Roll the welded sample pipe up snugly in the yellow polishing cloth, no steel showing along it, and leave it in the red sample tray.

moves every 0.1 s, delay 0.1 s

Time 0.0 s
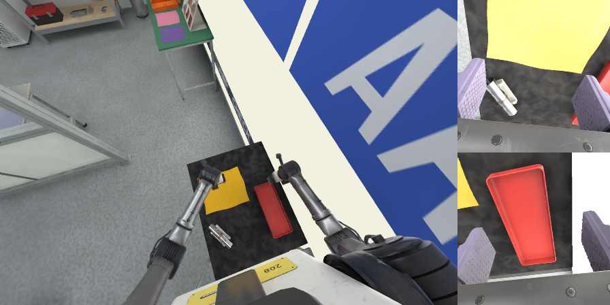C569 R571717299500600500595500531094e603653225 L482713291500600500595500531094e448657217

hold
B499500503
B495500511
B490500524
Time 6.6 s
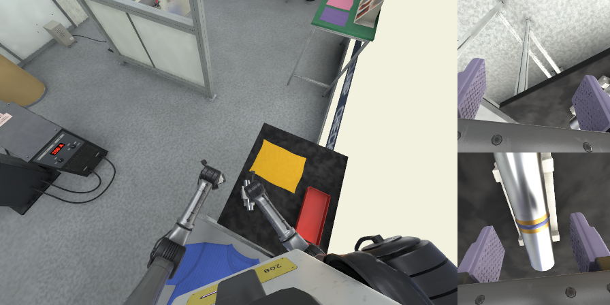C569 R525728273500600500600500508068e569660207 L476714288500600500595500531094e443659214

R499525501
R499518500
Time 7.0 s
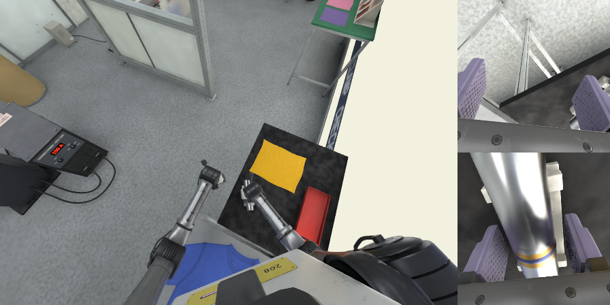C569 R525737273500600500600500507062e567661210 L477714288500600500595500531094e443659214

hold
R500500500500500500460
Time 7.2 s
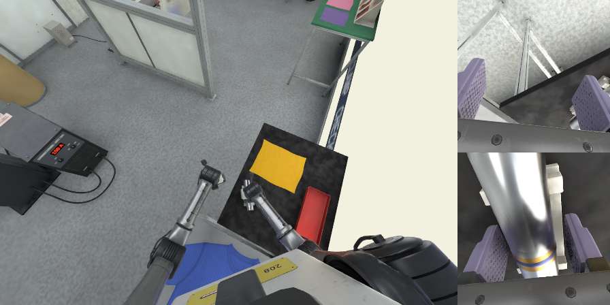C569 R525737274499600500600501507062e566661210 L477714288500600500595500531094e443659214

R500501499500500500460
R500500500500500500460
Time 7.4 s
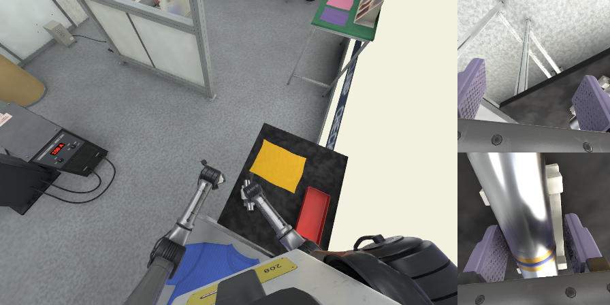C569 R525737274499600500600501508062e566661210 L477714288500600500595500531094e443659214

R500500500500500500460
R500500500500500500460
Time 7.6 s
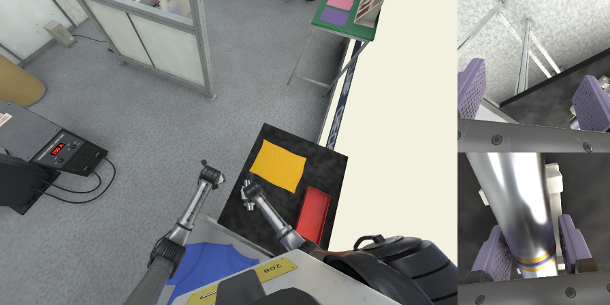C569 R525737274499600500600501507050e566661210 L477714288500600500595500531094e443659214

R500500500500500500460
R500500500500500500490
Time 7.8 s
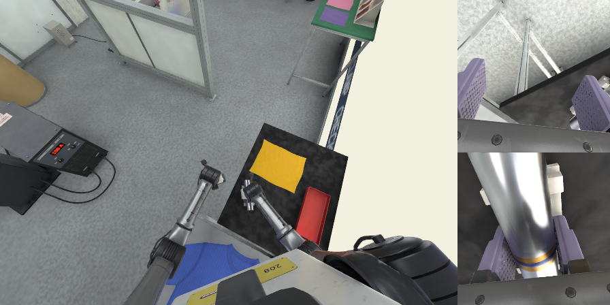C569 R525737274499600500600501508041e566661210 L477714288500600500595500531094e443659214

R500500500500500500490
R500500500500500500490
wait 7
R500486500
R502472502500501500500
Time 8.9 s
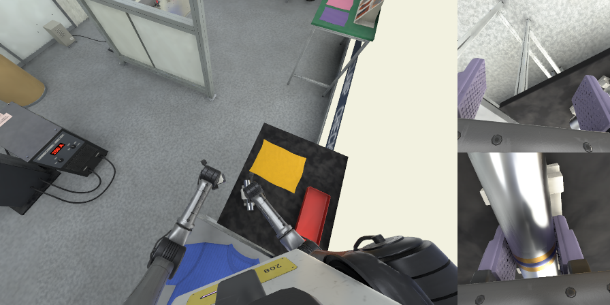C569 R525737274499600500600501508041e566661210 L477714288500600500595500531094e443659214

R510467512500504500500
R520473523499507500500
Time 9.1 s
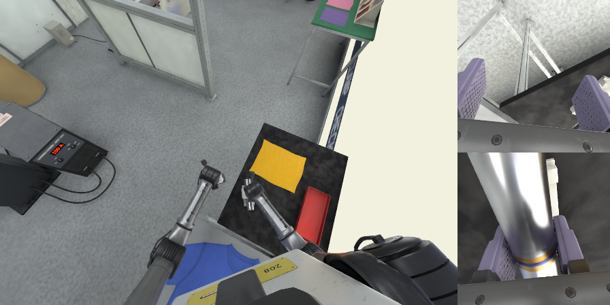C569 R525732274499600500600501507041e567660208 L476714288500600500595500531094e443659214

R529485535500510500500
R535495541500513499500
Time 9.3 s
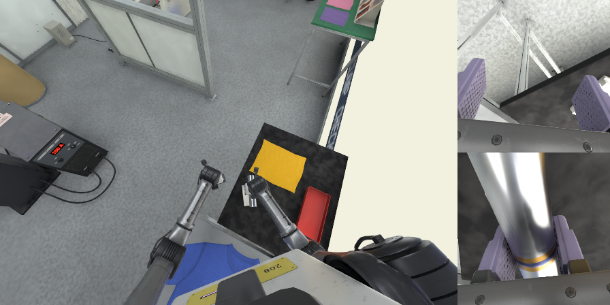C569 R530725280499600500600501501041e569660209 L476714288500600500595500531094e443659214

R538501543500514499500
R538501543500514500500
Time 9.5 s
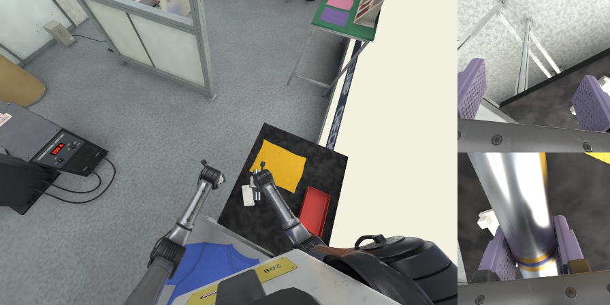C569 R538725288500600500600500491041e570661214 L477714288500600500595500531094e443659214

R539501543500514500500
R539501543500514500500
